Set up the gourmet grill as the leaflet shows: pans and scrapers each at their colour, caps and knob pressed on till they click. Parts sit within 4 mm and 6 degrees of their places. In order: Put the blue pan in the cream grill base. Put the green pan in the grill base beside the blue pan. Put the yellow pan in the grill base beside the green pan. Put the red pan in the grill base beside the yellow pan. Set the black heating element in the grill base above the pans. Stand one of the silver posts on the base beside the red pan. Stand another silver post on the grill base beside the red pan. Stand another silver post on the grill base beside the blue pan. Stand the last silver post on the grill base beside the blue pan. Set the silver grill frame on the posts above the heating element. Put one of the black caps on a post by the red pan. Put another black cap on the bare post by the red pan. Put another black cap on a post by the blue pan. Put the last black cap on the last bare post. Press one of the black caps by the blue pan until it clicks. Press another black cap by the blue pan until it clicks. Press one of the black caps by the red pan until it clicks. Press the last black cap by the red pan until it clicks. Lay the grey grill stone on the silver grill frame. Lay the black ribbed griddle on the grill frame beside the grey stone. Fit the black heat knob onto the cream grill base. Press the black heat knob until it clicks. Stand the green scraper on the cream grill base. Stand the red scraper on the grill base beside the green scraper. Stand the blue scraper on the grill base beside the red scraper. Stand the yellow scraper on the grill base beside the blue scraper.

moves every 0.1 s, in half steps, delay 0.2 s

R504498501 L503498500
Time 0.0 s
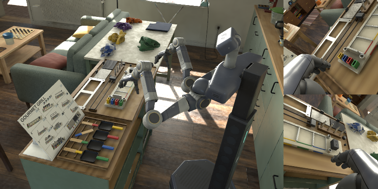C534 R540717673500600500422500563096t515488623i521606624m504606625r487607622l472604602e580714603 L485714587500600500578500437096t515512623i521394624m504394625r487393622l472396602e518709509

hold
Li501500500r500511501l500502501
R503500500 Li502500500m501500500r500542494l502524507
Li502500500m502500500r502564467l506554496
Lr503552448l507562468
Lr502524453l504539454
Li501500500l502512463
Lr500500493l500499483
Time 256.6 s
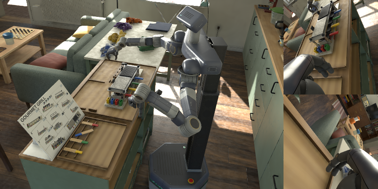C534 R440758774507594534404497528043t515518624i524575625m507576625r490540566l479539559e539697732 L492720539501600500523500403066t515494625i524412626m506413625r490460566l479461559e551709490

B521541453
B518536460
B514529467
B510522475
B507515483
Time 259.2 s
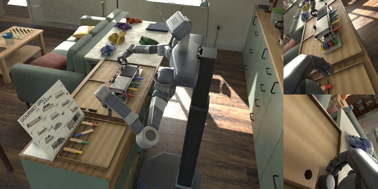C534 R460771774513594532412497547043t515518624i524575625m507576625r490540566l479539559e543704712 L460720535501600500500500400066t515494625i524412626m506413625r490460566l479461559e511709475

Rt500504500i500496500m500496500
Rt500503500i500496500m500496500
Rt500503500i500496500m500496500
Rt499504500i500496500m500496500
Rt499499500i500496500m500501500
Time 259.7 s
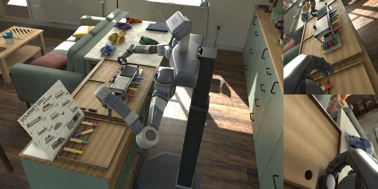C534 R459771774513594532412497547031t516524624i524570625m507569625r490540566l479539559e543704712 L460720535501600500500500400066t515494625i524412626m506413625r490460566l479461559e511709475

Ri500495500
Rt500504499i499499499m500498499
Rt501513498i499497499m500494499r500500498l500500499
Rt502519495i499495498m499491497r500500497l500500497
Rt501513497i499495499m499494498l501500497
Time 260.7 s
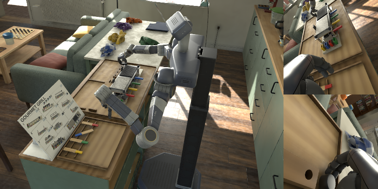C534 R460771774513594532412497547027t515526624i523568625m506568625r490540562l479539556e544704712 L460720536501600500500500400066t515494625i524412626m506413625r490460566l479461559e511709475

R501478498r500501497l500501498
R505458496
R522448484e537472517
R539448466r500501498l500501498e560470519
R558464451t500512497i500494499m500493498e579484513
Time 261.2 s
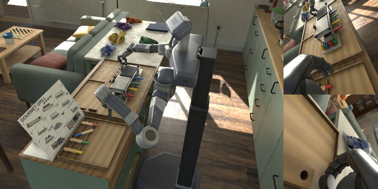C534 R460765774513594532412497547027t515526624i523568625m506568625r490541558l478540553e548700714 L460720536501600500500500400066t515494625i524412626m506413625r490460566l479461559e511709475

R568480440t500514497i500493499r500501499e584494506
R572488438t500515496i499493498m500492497r500502499
R572488438t501516496i499492498m500491497
R571488435
R571490435i499493498e576500483
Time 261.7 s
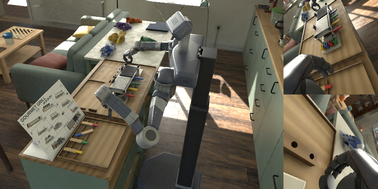C534 R477758759513594532412496547026t515526624i524567625m506568625r490543556l478541551e572698715 L460720536501600500500500400066t515494625i524412626m506413625r490460566l479461559e511709475

R569494439e567496482
R561500446
R539516466
R516530485t501513497i499494499m500492498
R504522495t501511497i499495499m500493498
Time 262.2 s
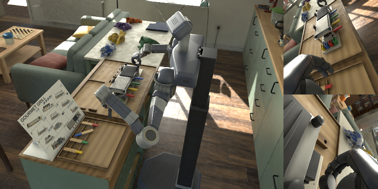C534 R494757744513594532412496547026t515526624i524567625m506568625r490543556l478541551e590700709 L460720535501600500500500400066t515494625i524412626m506413625r490460566l479461559e511709475

Rm500494498
hold
hold
hold
hold
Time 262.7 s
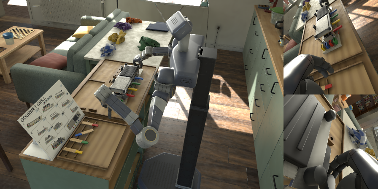C534 R495760743513594532412497547027t515526624i523567625m506568625r490543556l478541551e590702709 L460720536501600500500500400066t515494625i524412626m506413625r490460566l479461559e511709475

R503504500502500504500
R504510498503500507500
R504512498504500505500
R501514498502500504500
R501516498
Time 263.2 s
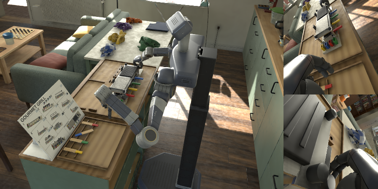C534 R496762743511594533412494547027t515526624i523567625m506568625r490543556l478541551e591704707 L460720536501600500500500400066t515494625i524412626m506413625r490460566l479461559e511709475

R503518500502500501500
R503512500
hold
Rm500493497
R501500498t500510498i500495499
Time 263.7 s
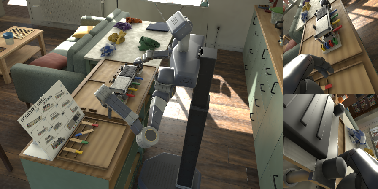C534 R496766743509593534412491547026t515526624i523567625m506568625r490543556l478541551e592708706 L460720535501600500500500400066t515494625i524412626m506413625r490460566l479461559e511709475

Rt500508498i500496499m500495498
Rt500503500i500499500m500498500
Rt500499500i500501500m500501500
Rt500498500i499503500m500502500
Rt501497500i500504500m500503500
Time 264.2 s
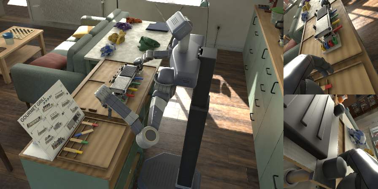C534 R496766743509593534412492547029t514524624i524568625m506569625r490543556l478541551e592708706 L460720535501600500500500400066t515494625i524412626m506413625r490460566l479461559e511709475

Rt501496500i500505500m500504500
R502498501t501495500i500505500m500505500r500498504l500499504
Rt501495500i500504500l500499503
Rt501495500r500498507l501498506
Rl500500503
Rl500500503
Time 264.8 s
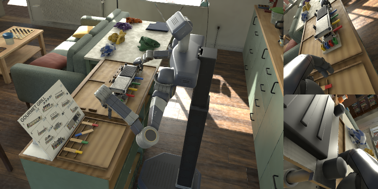C534 R495766743509594534412492547040t515520624i523574625m506574625r490541559l478540553e592708706 L460720535501600500500500400066t515494625i524412626m506413625r490460566l479461559e511709475

R503498500r500500502l500500502
R503494500r500500502
R501480498t500500501r500500502
R501464498499500502500t500501500r500500502l501500501e500474510
R503460500494500505500
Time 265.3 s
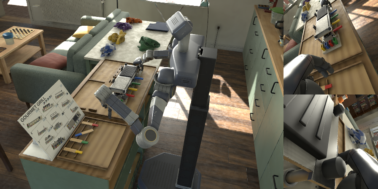C534 R496765743509593534412492547043t515517624i524575625m506575625r490541564l478540558e592707706 L460720535501600500500500400066t515494625i524412626m506413625r490460566l479461559e511709475

R506462502489498509500
R508472503483498513500t499501500l500500501
R506482505481498516500
R508486506480496518500
R508484506480496518500
